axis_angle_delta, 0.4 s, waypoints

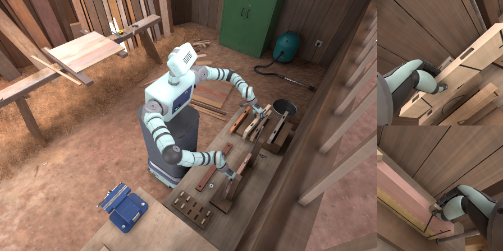R 609 -162 142, 16 3 -99, 99 -1 16, 6, tips 12 31 104, 17 49 106, 3 50 106. L 524 306 216, 12 0 -99, -99 1 -12, 17, tips 12 -33 104, 18 -62 105, 4 -64 105. Base. Camera 710 -736 1286, -38 51 -77, 80 60 0

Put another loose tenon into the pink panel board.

right position: 0.0 0.0 0.0; gripper: 0.5; thumb: -0.1 0.0 0.0; index: 0.0 0.0 -0.1; middle: 0.0 -0.1 0.0
left position: 0.0 -0.2 0.1; gripper: 0.3; thumb: 0.1 -1.6 -0.7; index: -0.1 0.8 -0.2; middle: 0.0 0.8 -0.2
base: 0.0 0.0 0.0
